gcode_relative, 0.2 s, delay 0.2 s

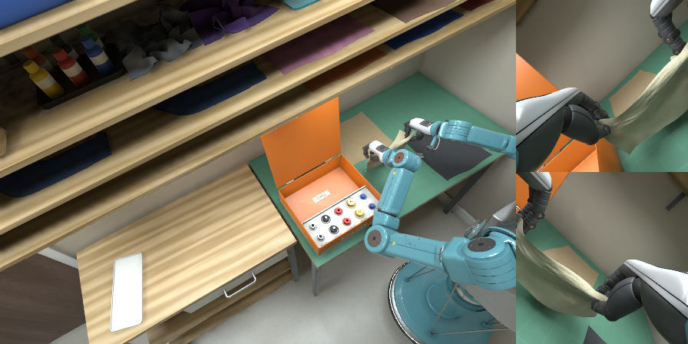R 564 -99 148, 24 0 -97, 97 -2 24, 4, tips 15 36 123, 21 49 125, 5 61 123. L 567 92 148, 24 0 -97, -97 2 -24, 0, tips 14 -44 122, 24 -54 125, 4 -59 124. Base. Camera 104 701 1178, 54 -15 -83, -48 -86 -16

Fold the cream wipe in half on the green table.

T1 G91 G1 X-2.1 Y0.1 Z-11.2 A-0.1 B-1.8 C0.2 S0.6
T2 G91 G1 X-2.1 Y-0.5 Z-11.8 A-0.1 B-1.9 C0.0 S0.0
